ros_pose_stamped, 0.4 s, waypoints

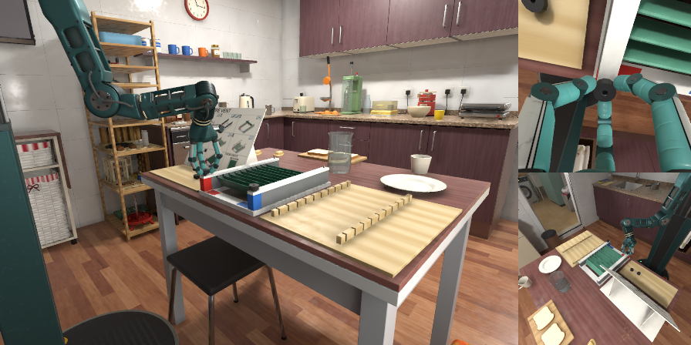R 393 -111 89, 1 0 -100, -24 -97 0, 25, tips 0 -20 153, 18 11 153, -18 11 153. Base. Camera -55 -935 322, 61 75 -26, 77 -64 -2
pose: {position: {x: 0.3933, y: -0.1112, z: 0.0893}, orientation: {x: 0.993, y: -0.120, z: 0.005, w: 0.000}}
gripper: {position: 0.0252}
thumb: {thumb_x: 0.0000, thumb_y: -0.0205, thumb_z: 0.1528}
index: {index_x: 0.0184, index_y: 0.0106, index_z: 0.1530}
middle: {middle_x: -0.0182, middle_y: 0.0105, middle_z: 0.1531}
base: {forward: 0.0000, left: 0.0000, turn_left: 0.000}

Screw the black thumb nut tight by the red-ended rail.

pose: {position: {x: 0.3933, y: -0.1112, z: 0.0893}, orientation: {x: 0.883, y: -0.469, z: -0.001, w: 0.002}}
gripper: {position: 0.0075}
thumb: {thumb_x: 0.0000, thumb_y: -0.0114, thumb_z: 0.1484}
index: {index_x: 0.0066, index_y: 0.0041, index_z: 0.1462}
middle: {middle_x: -0.0051, middle_y: 0.0025, middle_z: 0.1458}
base: {forward: -0.0002, left: 0.0000, turn_left: -0.001}
